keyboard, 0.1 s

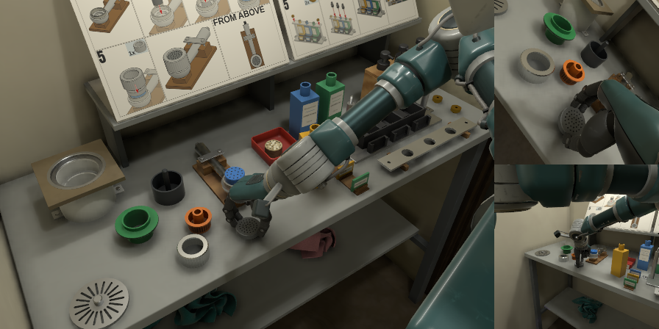R -17 659 577, -1 100 -1, -82 0 57, 42, tips 15 19 124, 25 76 125, 6 76 125, -10 40 60, -21 40 55. Camera 680, -2 66 76, 100 3 0

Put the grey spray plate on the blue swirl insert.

> r18 w3 x14 thumb 0 -6 2 index -1 3 0 middle 0 2 1 ring 0 1 -3 little 0 0 -1
